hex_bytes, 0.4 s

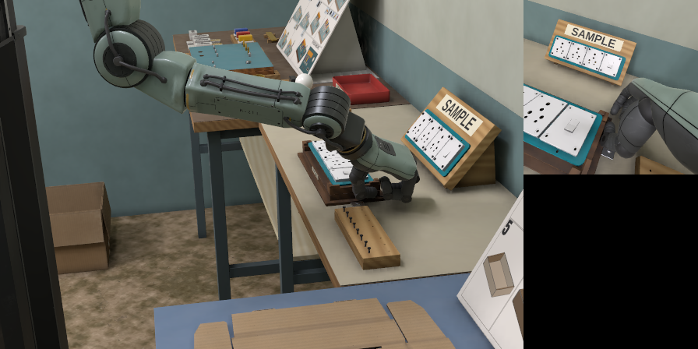R 196 612 1465, -5 93 37, 99 -1 14, 9, tips 22 37 128, 23 76 130, 8 53 89, -14 48 80. Base. Camera 619, -2 36 93, 100 4 0

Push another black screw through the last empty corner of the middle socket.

80181F811800800800EA5800800800800800800800800800800800800800800800
